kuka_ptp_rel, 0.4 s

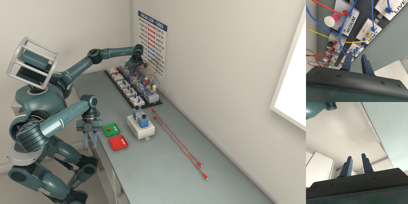R joints 142 49 -119 123 -67 107 -28, 338 -275 174, 0 -41 -91, 100 0 0, 29. L joints 119 45 -115 53 -86 114 -47, 504 482 173, -25 26 -93, -74 -68 1, 28. Torso joints 288. Base. Camera 588 -1119 973, 4 83 -55, 100 -3 2

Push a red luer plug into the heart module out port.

R: PTP_REL {A1 0.11, A2 -0.33, A3 0.15, A4 0.07, A5 0.29, A6 0.03, A7 0.33}
L: PTP_REL {A1 0.05, A2 0.31, A3 -0.01, A4 0.15, A5 -0.03, A6 -0.10, A7 -0.12}
SET_base({forward 26.8, left -50.5, turn_left -11.23})
